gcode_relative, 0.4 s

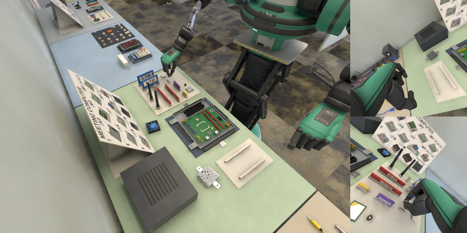R 348 -318 71, 10 -2 -100, 98 -17 10, 0, tips 15 39 124, 17 52 125, 6 45 63, -10 41 57, -21 41 52. L 414 329 215, 1 0 -100, -100 2 -1, 24, tips 17 -20 107, 16 -74 108, 6 -44 74, -10 -40 66, -21 -39 59. Base. Camera 846 295 703, -39 -47 -79, -72 69 -5

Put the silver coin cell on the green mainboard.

T1 G91 G1 X2.7 Y84.6 Z7.3
T1 M100 (ring) -0.5 2.5 -1.4
T1 M100 (little) -0.4 1.0 -0.9
T2 G91 G1 X0.0 Y0.0 Z0.0 A0.0 B0.0 C0.0 S24.7
